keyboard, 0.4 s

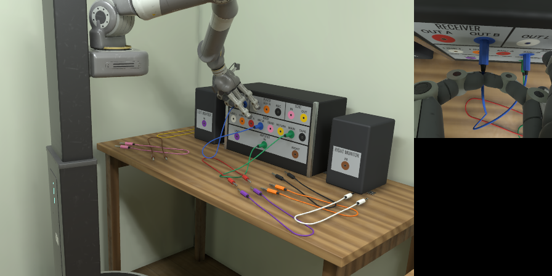R 130 376 1873, 40 84 36, 66 1 -75, 0, tips 0 -11 157, 30 95 176, 0 8 161, -30 103 173. Camera 599, 1 27 96, 100 -3 0

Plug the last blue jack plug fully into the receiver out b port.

> a11 f1 s7 thumb 0 -12 7 index 0 11 -6 middle 0 17 12 ring 0 4 -3
